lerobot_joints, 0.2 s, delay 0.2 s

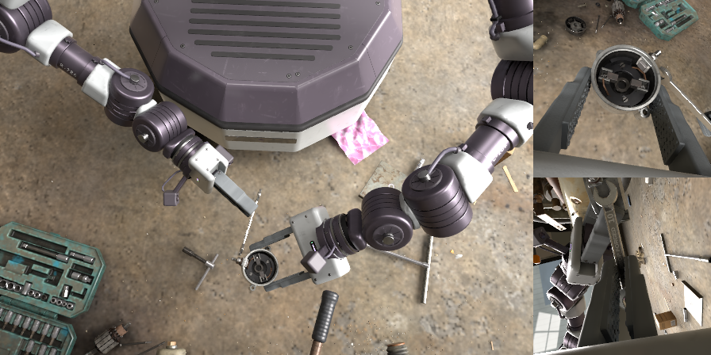R joints 14 40 -71 106 16 0 -64, 433 0 178, 62 77 -15, -5 -16 -99, 8. L joints 38 37 -60 93 -36 -2 -129, 522 15 169, 29 -79 -54, -91 -40 11, 59. Torso joints 94. Camera 609 26 943, -30 -1 -95, -5 100 0
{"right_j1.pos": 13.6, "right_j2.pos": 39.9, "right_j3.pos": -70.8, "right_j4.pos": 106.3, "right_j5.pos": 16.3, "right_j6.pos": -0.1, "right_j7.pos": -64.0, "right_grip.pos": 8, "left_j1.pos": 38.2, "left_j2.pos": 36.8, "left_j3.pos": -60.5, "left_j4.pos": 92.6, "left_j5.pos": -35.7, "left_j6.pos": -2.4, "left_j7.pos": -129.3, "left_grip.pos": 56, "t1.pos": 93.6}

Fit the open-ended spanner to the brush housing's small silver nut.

{"right_j1.pos": 12.0, "right_j2.pos": 38.1, "right_j3.pos": -69.3, "right_j4.pos": 100.8, "right_j5.pos": 13.6, "right_j6.pos": 2.6, "right_j7.pos": -51.0, "right_grip.pos": 0, "left_j1.pos": 36.7, "left_j2.pos": 34.7, "left_j3.pos": -62.6, "left_j4.pos": 88.4, "left_j5.pos": -33.2, "left_j6.pos": -3.0, "left_j7.pos": -133.8, "left_grip.pos": 47, "t1.pos": 93.6}
